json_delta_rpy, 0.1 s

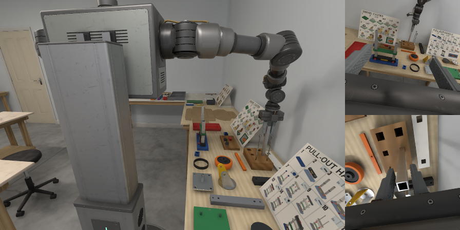R 341 -717 970, 0 0 -100, 3 -100 0, 29. L 469 72 1188, 0 -99 -16, -100 0 0, 110. Base. Camera -522 -293 1353, 94 13 -33, 13 -99 -2

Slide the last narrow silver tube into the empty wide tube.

{"right": {"grip": 0.01}}
